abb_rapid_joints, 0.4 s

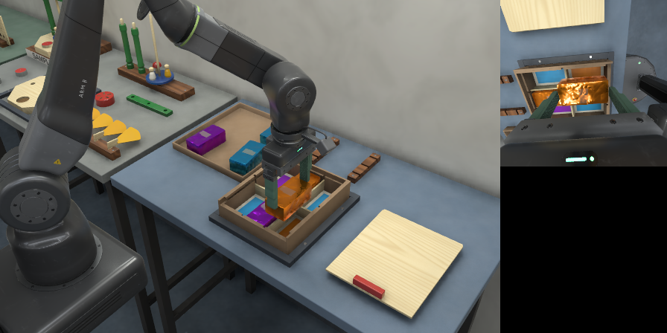R joints 31 35 92 1 53 60, 425 -292 114, 1 1 -100, -100 3 -1, 96. Torso joints 434. Base. Camera -235 -764 768, 61 53 -59, 63 -77 -4
MoveAbsJ [30.9,34.8,92.3,0.6,52.6,60.2], vmax, fine, tool0;
g_MoveTo 96.4;
Set_torso [434.3];
Set_base [0.0,0.0,0.0];

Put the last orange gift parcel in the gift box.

MoveAbsJ [32.5,35.3,91.7,0.2,52.7,58.8], vmax, fine, tool0;
g_MoveTo 94.4;
Set_base [0.1,-0.1,0.0];
